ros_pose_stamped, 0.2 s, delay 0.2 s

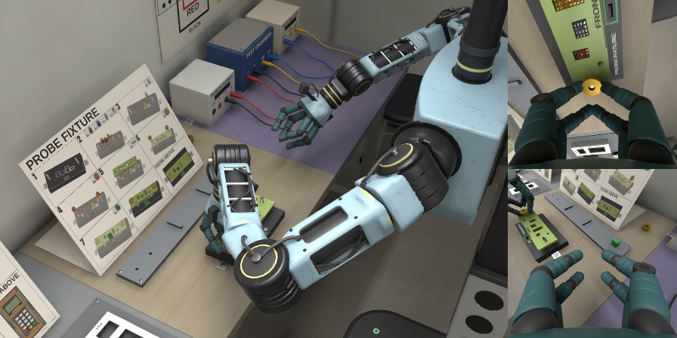R 456 -82 113, 53 63 -57, 77 -64 0, 25, tips 19 -20 131, 19 20 131, -19 21 131, -19 -21 131. L 428 255 62, 3 14 -99, -97 22 0, 18, tips 18 17 130, 19 -18 130, -19 -4 126, -19 5 126. Base. Camera -65 999 1080, 36 -65 -67, -87 -49 0
right_pose: {position: {x: 0.4555, y: -0.0819, z: 0.1130}, orientation: {x: -0.803, y: -0.375, z: -0.419, w: 0.196}}
right_gripper: {position: 0.0246}
right_thumb: {thumb_x: 0.0186, thumb_y: -0.0204, thumb_z: 0.1308}
right_index: {index_x: 0.0186, index_y: 0.0204, index_z: 0.1308}
right_middle: {middle_x: -0.0186, middle_y: 0.0210, middle_z: 0.1312}
right_ring: {ring_x: -0.0186, ring_y: -0.0207, ring_z: 0.1311}
left_pose: {position: {x: 0.4283, y: 0.2552, z: 0.0615}, orientation: {x: -0.621, y: 0.781, z: 0.043, w: 0.056}}
left_gripper: {position: 0.0182}
left_thumb: {thumb_x: 0.0185, thumb_y: 0.0166, thumb_z: 0.1296}
left_index: {index_x: 0.0186, index_y: -0.0178, index_z: 0.1305}
left_middle: {middle_x: -0.0186, middle_y: -0.0044, middle_z: 0.1263}
left_ring: {ring_x: -0.0186, ring_y: 0.0053, ring_z: 0.1262}
base: {forward: 0.0000, left: 0.0000, turn_left: 0.000}

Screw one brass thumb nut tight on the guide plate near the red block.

right_pose: {position: {x: 0.4551, y: -0.0824, z: 0.1132}, orientation: {x: -0.803, y: -0.375, z: -0.419, w: 0.196}}
right_gripper: {position: 0.0244}
right_ring: {ring_x: -0.0186, ring_y: -0.0207, ring_z: 0.1312}
left_pose: {position: {x: 0.4402, y: 0.2419, z: 0.0617}, orientation: {x: -0.135, y: 0.988, z: 0.008, w: 0.070}}
left_gripper: {position: 0.0037}
left_thumb: {thumb_x: 0.0185, thumb_y: -0.0099, thumb_z: 0.1158}
left_index: {index_x: 0.0186, index_y: 0.0220, index_z: 0.1045}
left_middle: {middle_x: -0.0186, middle_y: 0.0223, middle_z: 0.1058}
left_ring: {ring_x: -0.0186, ring_y: -0.0212, ring_z: 0.1066}
base: {forward: -0.0001, left: -0.0001, turn_left: 0.000}
